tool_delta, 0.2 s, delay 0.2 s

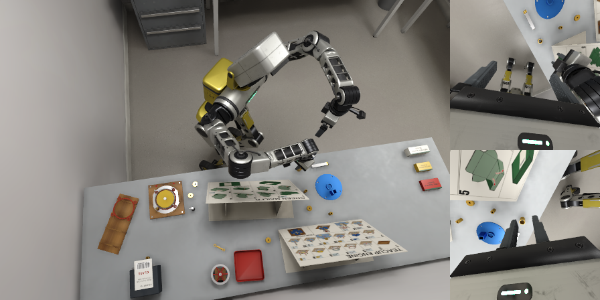R 339 1158 380, -1 100 0, -68 -1 74, 30. L 429 966 494, 0 100 0, -58 0 -81, 110. Base. Camera 1329, 1 93 36, 100 -2 0

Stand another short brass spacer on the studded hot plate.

R493411555500500500500 L500500500500500500500 B500500500
